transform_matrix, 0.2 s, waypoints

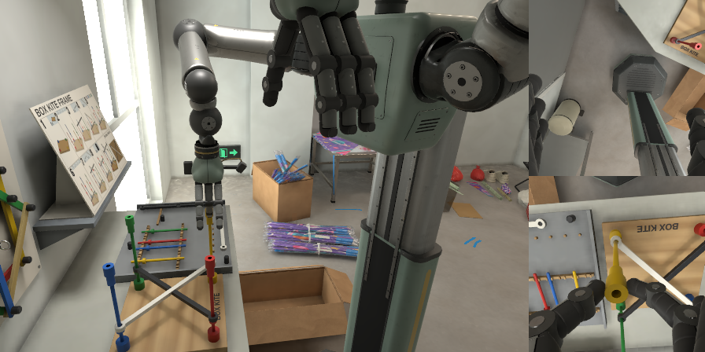R 406 -185 253, 1 1 -100, 33 95 1, 17, tips 0 -19 145, 23 87 141, 0 16 146, -23 80 144. L 440 260 603, 0 0 -100, 0 -100 0, 126, tips 0 76 145, 23 -74 147, 0 -74 147, -23 -74 147. Base. Camera 658 570 670, -44 -81 -38, -88 47 2
right matrix: -0.946 0.325 0.010 0.406 0.326 0.945 0.011 -0.185 -0.006 0.014 -1.000 0.253; gripper: 0.017; thumb: 0.000 -0.019 0.145; index: 0.023 0.087 0.141; middle: 0.000 0.016 0.146; ring: -0.023 0.080 0.144
left matrix: 1.000 0.000 -0.002 0.440 0.000 -1.000 0.001 0.260 -0.002 -0.001 -1.000 0.603; gripper: 0.126; thumb: 0.000 0.076 0.145; index: 0.023 -0.074 0.147; middle: 0.000 -0.074 0.147; ring: -0.023 -0.074 0.147
base: 0.000 0.000 0.000

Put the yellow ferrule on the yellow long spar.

right matrix: -0.946 0.325 0.011 0.406 0.325 0.946 0.011 -0.185 -0.006 0.014 -1.000 0.247; gripper: 0.018; thumb: 0.000 -0.020 0.145; index: 0.023 0.086 0.142; ring: -0.023 0.079 0.144
left matrix: 1.000 0.000 -0.002 0.441 0.000 -1.000 0.001 0.259 -0.002 -0.001 -1.000 0.603
